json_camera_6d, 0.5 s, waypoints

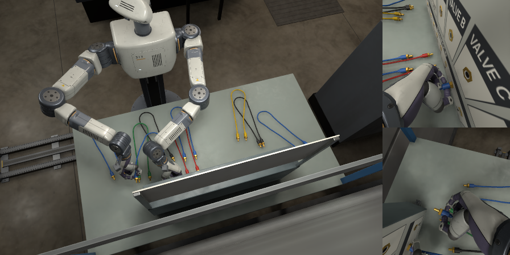R -249 226 1262, 64 55 54, -77 43 47, 3, tips 20 33 106, 20 57 109, 7 45 63, -10 43 55, -22 42 51. L -95 269 1296, -15 88 45, -88 9 -46, 6, tips 17 -31 106, 18 -62 107, 7 -43 70, -10 -41 61, -22 -40 55. Base. Camera 1350, 2 -39 -92
{"right": {"position": [-0.249, 0.226, 1.262], "rotation": [-0.020, 0.716, -0.697, -0.770, 0.434, 0.468], "gripper": 0.003, "thumb": [0.020, 0.033, 0.106], "index": [0.020, 0.057, 0.109], "middle": [0.007, 0.045, 0.063], "ring": [-0.010, 0.043, 0.055], "little": [-0.022, 0.042, 0.051]}, "left": {"position": [-0.095, 0.269, 1.296], "rotation": [0.447, 0.464, -0.765, -0.882, 0.087, -0.463], "gripper": 0.006, "thumb": [0.017, -0.031, 0.106], "index": [0.018, -0.062, 0.107], "middle": [0.007, -0.043, 0.070], "ring": [-0.010, -0.041, 0.061], "little": [-0.022, -0.040, 0.055]}, "base": [0.000, 0.000, 0.000]}

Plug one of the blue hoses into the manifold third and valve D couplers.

{"right": {"position": [-0.249, 0.225, 1.261], "rotation": [-0.019, 0.713, -0.700, -0.772, 0.435, 0.464], "gripper": 0.000, "thumb": [0.020, 0.041, 0.102], "index": [0.021, 0.045, 0.101], "middle": [0.007, 0.045, 0.063], "ring": [-0.011, 0.044, 0.055], "little": [-0.022, 0.042, 0.051]}, "left": {"position": [-0.095, 0.269, 1.296], "rotation": [0.443, 0.463, -0.767, -0.884, 0.084, -0.460], "gripper": 0.015, "thumb": [0.017, -0.025, 0.107], "index": [0.017, -0.067, 0.108], "middle": [0.007, -0.044, 0.075], "ring": [-0.010, -0.041, 0.068], "little": [-0.022, -0.040, 0.058]}, "base": [0.000, 0.000, 0.000]}
